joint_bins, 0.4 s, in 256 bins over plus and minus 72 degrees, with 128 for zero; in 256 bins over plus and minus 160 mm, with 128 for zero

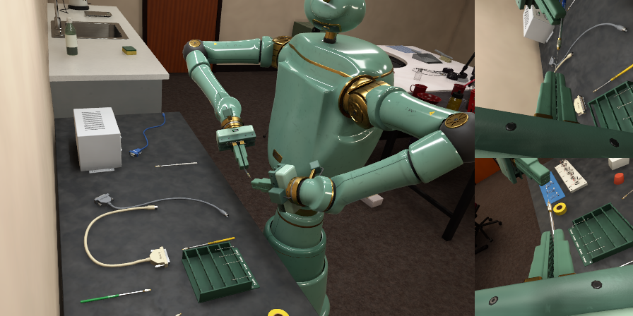R joints 90 26 -115 124 5 -19 -88, 320 104 260, 7 91 -41, 97 -15 -17, 3. L joints -17 106 -20 131 20 30 128, 336 229 276, 36 -86 -37, -32 26 -91, 0. Torso joints 408. Camera 760 968 816, -38 -79 -49, -92 37 11

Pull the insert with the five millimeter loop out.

128 128 128 128 128 128 128 0 132 132 122 124 127 136 126 0 128
